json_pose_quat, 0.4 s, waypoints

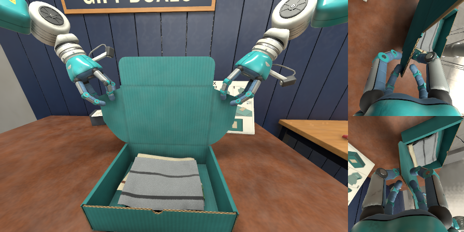R 505 -161 250, 4 49 -87, -39 81 43, 28, tips 0 -21 123, 20 0 123, 0 21 123, -21 0 123. L 521 205 243, -1 -49 -87, -43 -78 45, 28, tips 0 21 123, 21 0 123, 0 -21 123, -20 0 123. Base. Head 0 22. Camera 169 0 330, 93 0 -37, 0 -100 0
{"right": {"position": [0.505, -0.161, 0.250], "rotation": [0.070, -0.186, 0.950, 0.242], "gripper": 0.028, "thumb": [0.000, -0.021, 0.123], "index": [0.020, 0.000, 0.123], "middle": [0.000, 0.021, 0.123], "ring": [-0.021, 0.000, 0.123]}, "left": {"position": [0.521, 0.205, 0.243], "rotation": [0.249, 0.943, -0.214, 0.053], "gripper": 0.028, "thumb": [0.000, 0.021, 0.123], "index": [0.021, 0.000, 0.123], "middle": [0.000, -0.021, 0.123], "ring": [-0.020, 0.000, 0.123]}, "base": [0.000, 0.000, 0.000], "head": [0.001, 0.383]}

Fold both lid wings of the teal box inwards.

{"right": {"position": [0.498, -0.159, 0.249], "rotation": [0.079, -0.099, 0.962, 0.241], "thumb": [0.000, -0.021, 0.124], "index": [0.021, 0.000, 0.123], "middle": [0.000, 0.020, 0.123], "ring": [-0.020, 0.000, 0.123]}, "left": {"position": [0.514, 0.204, 0.244], "rotation": [0.246, 0.959, -0.129, 0.062], "thumb": [0.000, 0.022, 0.123], "ring": [-0.021, 0.000, 0.123]}}
